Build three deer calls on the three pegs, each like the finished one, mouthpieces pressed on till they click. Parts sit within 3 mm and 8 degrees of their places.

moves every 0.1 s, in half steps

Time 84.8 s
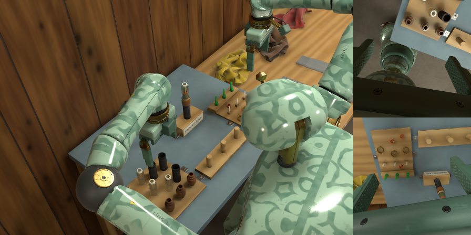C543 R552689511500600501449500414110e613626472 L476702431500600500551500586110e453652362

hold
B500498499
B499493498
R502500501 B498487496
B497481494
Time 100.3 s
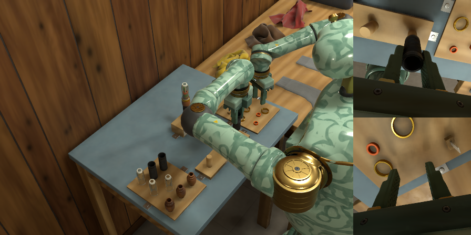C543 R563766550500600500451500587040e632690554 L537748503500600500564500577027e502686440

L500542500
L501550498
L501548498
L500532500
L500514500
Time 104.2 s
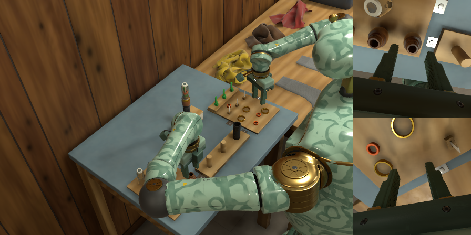C543 R563766550500600500451500587040e632690554 L493756453500600500564500577042e476692383

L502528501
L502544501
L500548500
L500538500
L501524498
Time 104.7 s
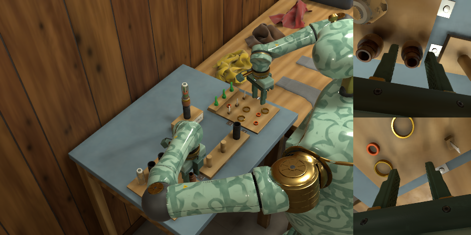C543 R563766550500600500451500587040e632690554 L493766453500600500564500577042e477697384

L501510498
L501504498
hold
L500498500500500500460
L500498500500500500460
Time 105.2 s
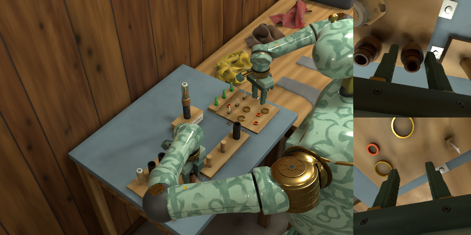C543 R563766550500600500451500587040e632690554 L493767453500600500564500577031e478698384

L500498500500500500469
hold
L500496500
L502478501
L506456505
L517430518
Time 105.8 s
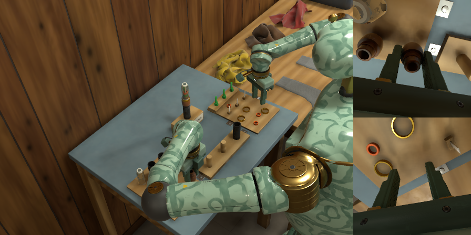C543 R563766550500600500451500587040e632690554 L494763453500600501564500577032e477696384

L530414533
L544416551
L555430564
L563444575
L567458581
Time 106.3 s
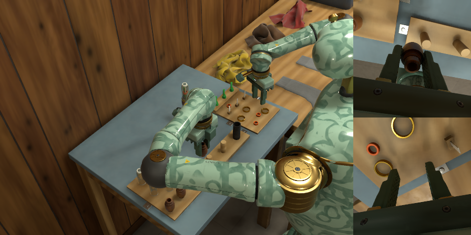C543 R563766550500600500451500587040e632690554 L506743468500600500564500577032e478683401

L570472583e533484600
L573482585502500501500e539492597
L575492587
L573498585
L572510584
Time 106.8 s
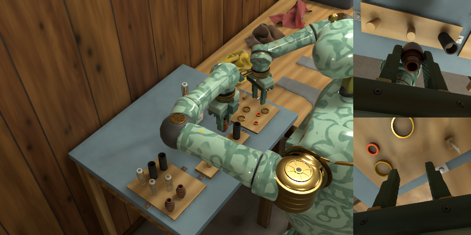C543 R563766550500600500451500587040e632690554 L525739490500600499564501577032e490679427

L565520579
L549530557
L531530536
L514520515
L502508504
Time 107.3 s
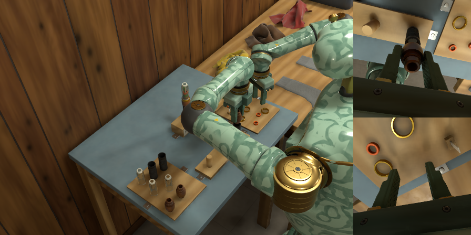C543 R563766550500600500451500587040e632690554 L537745503500600500564500577032e502684440

hold
hold
hold
L501502498
L501506498
L501508498
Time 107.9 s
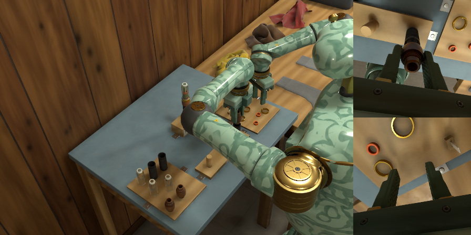C543 R563766550500600500451500587040e632690554 L537746503500600500564500577032e502684440

L501508498
L501508498
L500508500
L500508500
L500508500
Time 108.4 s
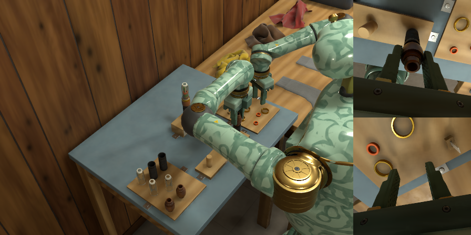C543 R563766550500600500451500587040e632690554 L537749503500600500564500577032e502686440

L501508498
L501508498
L501508498
L500508500
L500506500
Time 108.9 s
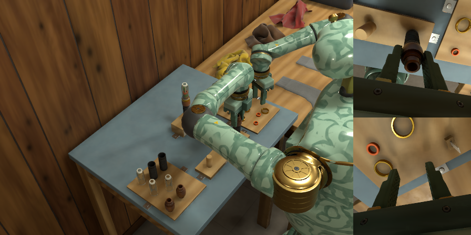C543 R563766550500600500451500587040e632690554 L537751503500600500564500577032e502687441

hold
hold
hold
L501498498500500500510
hold
hold
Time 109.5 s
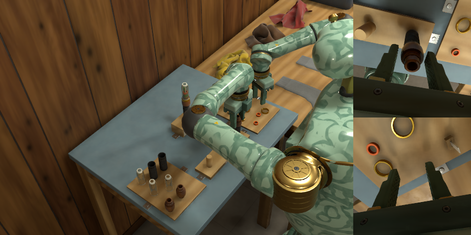C543 R563766550500600500451500587040e632690554 L537752503500600500564500577042e502688441

hold
L498488499
L498470499
R495494494500498500500 L497444498e495472496
R486486485500496500500 L492418497
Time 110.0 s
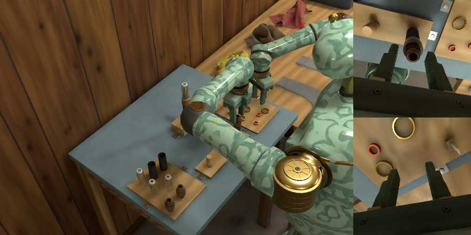C543 R562765549500600500450500587040e631690554 L536743503500600500564500577042e501684440

R468484466502488501500 L469428484
R447492445502476501500 L434466468
R433502432500468500500 L408502453500500500492
R431508428499464502500 L399516449
R443512439499468502500 L402520451
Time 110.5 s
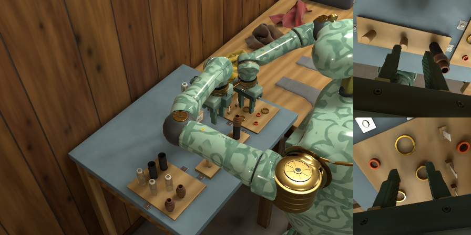C543 R547765534499600500430500572040e616690552 L516738494500600501564499577034e491680428

R459516454499474502500 L403520452
R478514473500484503500 L405522453e465528436
R490506490500492503500 L403524452498500499500
L405524453
R500498500500500500500 L402524454
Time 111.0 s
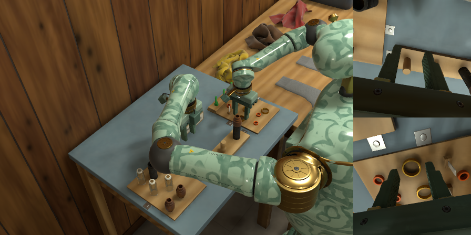C543 R543768529499600500423499564040e609692551 L490745481501600500564499577034e482686411

L405526453
L405528453
L417528460
L442522471
L463514482
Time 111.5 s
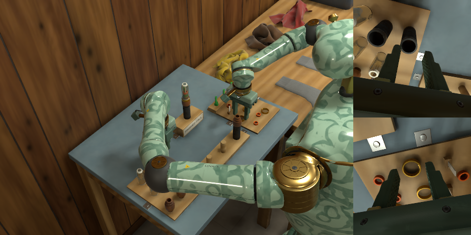C543 R543768529499600500423499564040e609692551 L469751472501600500564499577034e479692400

L486506492
hold
hold
hold
R503508500
R506518499499500502500
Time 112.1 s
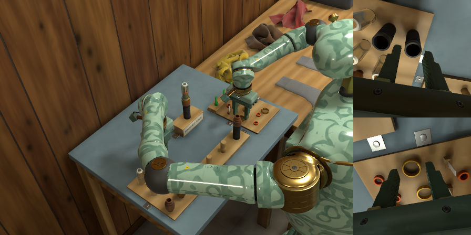C543 R543768529499600500423499564040e609693550 L468752471501600500564499577034e479692400

R503520500
R501514498
R501506498
R501502498
hold
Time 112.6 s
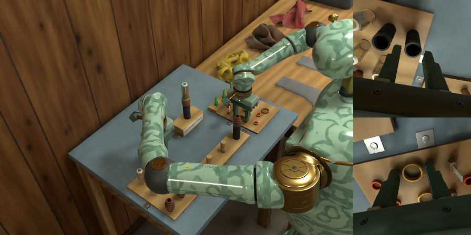C543 R543772529498600500423499564040e609695550 L468752471501600500564499577034e479692400

R500500500500500500460
hold
hold
hold
R501488498
R501470498
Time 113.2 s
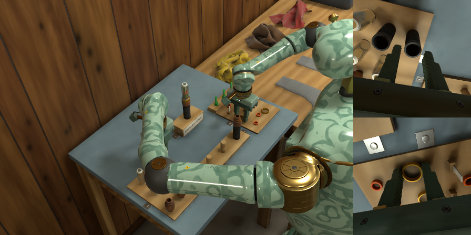C543 R543771529498600500423499564030e609694550 L468752471501600500564499577034e479692400

R500444497
R500420493
R498404486
R495400476
R490404460
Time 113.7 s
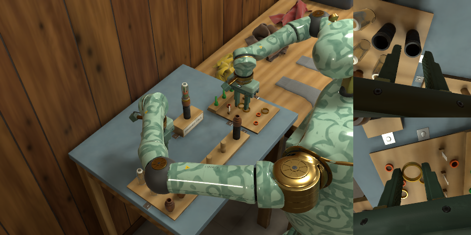C543 R543750526498600500423498564030e610683552 L468752471501600500564499577034e479692400

R485412444
R480436427
R477466415
R478494423
R485516444500498500500
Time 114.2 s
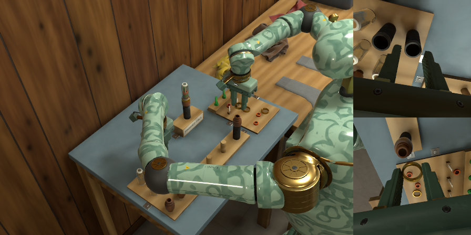C543 R537737508499600500423499564030e598677547 L468752471501600500564499577034e479692400

R493520470
hold
hold
R500500500
hold
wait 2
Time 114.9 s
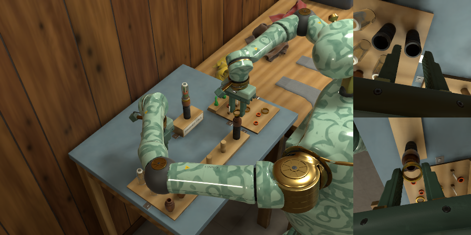C543 R536740504498600500423499564030e595678546 L468752471501600500564499577034e479692400

R502502497
R501506496
R501510496
R500510497
R501510498
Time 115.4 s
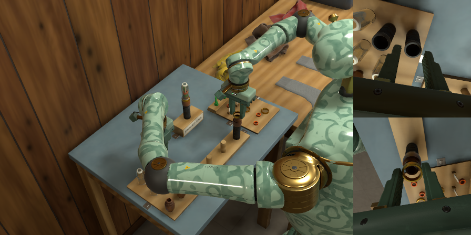C543 R536742503498600500423499564030e595679545 L468752471501600500564499577034e479692400

R501510498
R501510498
R500510500
R500510500
R501508498
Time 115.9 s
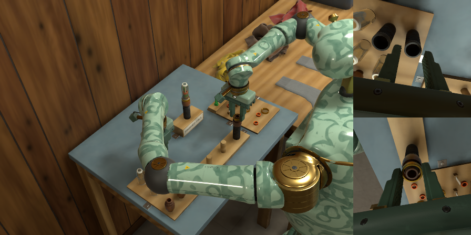C543 R536745503499600500423499564030e595681545 L468752471501600500564499577034e479692400

R501508498
R501506498
R500506500
R500506500
hold
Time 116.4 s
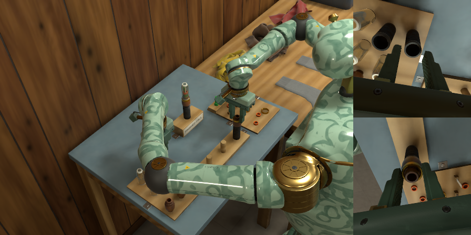C543 R536747503498600500423499564030e594682545 L468752471501600500564499577034e479692400

hold
hold
R503500500500500500510 L503522500
L503544500
L503548500
L502536501
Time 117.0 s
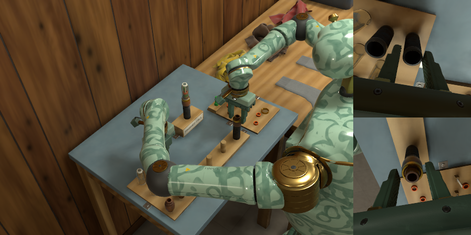C543 R536747503498600500423499564040e595683545 L469759471501600500564499577034e479696400

L500520500
L501506498
hold
L501498498500500500466
hold
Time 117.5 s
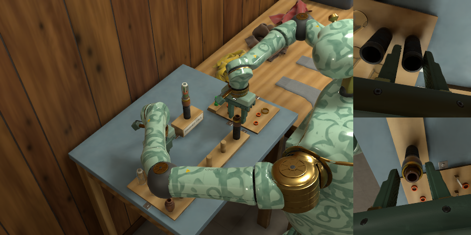C543 R536747503498600500423499564040e595683545 L469762471501600500564499577032e480698400

hold
hold
R501496498 L502496501
R501480498 L512488504
R499462504 L527476508
R492448524 L552464514
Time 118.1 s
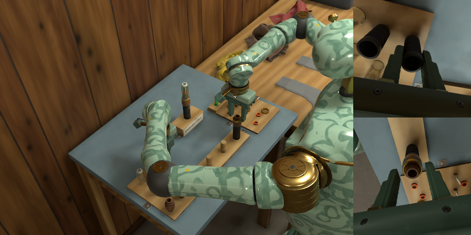C543 R536743503499600500423499564040e595680546 L471759472501600500564500577027e479696401

R484442548500500500474 L574456521
R476454575 L586454525
R470470590 L591458526
R465486596 L594462525
R465496596 L594464525
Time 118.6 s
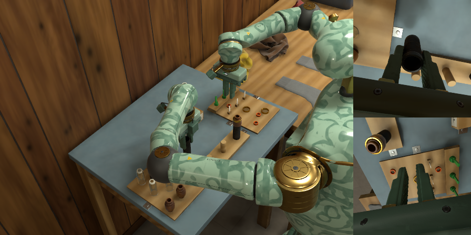C543 R529733523498600499423499563014e598674547 L493748478500600500564500577027e480689407

R466510595 L592468527
R467524593 L597470528
R469546584 L597478528
R474564571 L588486526
R483574545 L566502519
